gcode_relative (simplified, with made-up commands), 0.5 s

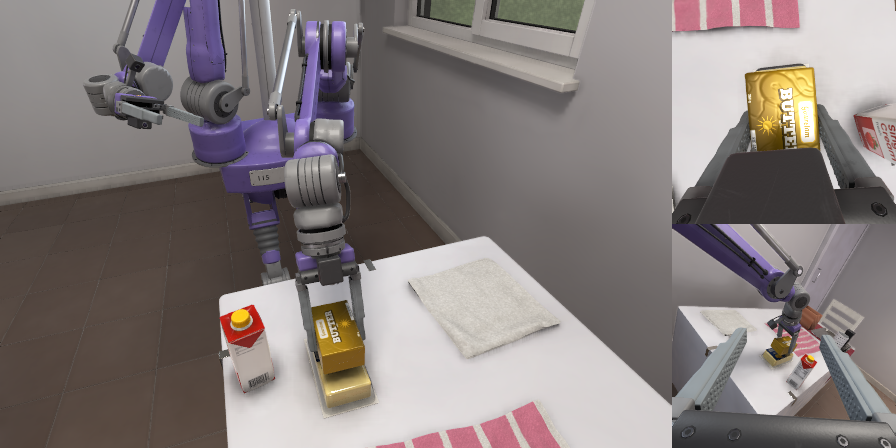R 299 -261 318, 82 56 -7, 55 -76 34, 80. L 702 -109 78, 39 -5 -92, -13 -99 0, 63. Camera 1074 -236 549, -78 28 -56, 37 93 -4

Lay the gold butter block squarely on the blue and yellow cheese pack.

T2 G91 G1 X1.4 Y-0.7 Z-7.3 A-0.3 B-0.1 C0.5 S60.5
